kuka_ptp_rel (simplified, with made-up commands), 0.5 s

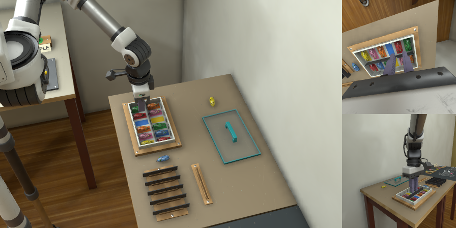R joints -75 109 114 135 93 60 -47, 560 88 61, 0 1 -100, 17 99 1, 20. Torso joints 643. Base. Camera 303 -786 1071, 25 60 -76, 93 -38 0

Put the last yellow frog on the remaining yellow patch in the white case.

PTP_REL {A1 13.70, A2 -4.82, A3 -2.33, A4 -20.65, A5 -7.45, A6 4.94, A7 52.57}
GRIP(30.4)
